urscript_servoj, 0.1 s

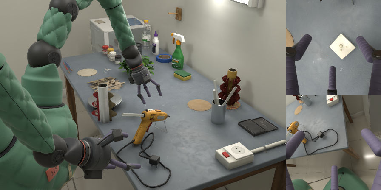R joints 11 3 43 119 104 39 6, 437 -38 999, 45 75 -49, 86 -51 1, 102. L joints 70 20 18 104 61 22 25, 295 591 849, 45 -3 -89, -40 -90 -17, 86. Torso joints 258. Camera 736 -713 1574, -31 83 -46, 94 35 0
servoj([0.1835, 0.0506, 0.7480, 2.0737, 1.8097, 0.6795, 0.1051]) # right
rq_move(0) # right
servoj([1.2224, 0.3545, 0.3077, 1.8232, 1.0564, 0.3850, 0.4318]) # left
rq_move(40) # left
set_torso([0.258])

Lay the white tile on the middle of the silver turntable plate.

servoj([0.1845, 0.0505, 0.7477, 2.0744, 1.8082, 0.6803, 0.1054]) # right
servoj([1.1734, 0.4647, 0.2107, 1.7880, 0.8008, 0.3164, 0.6299]) # left
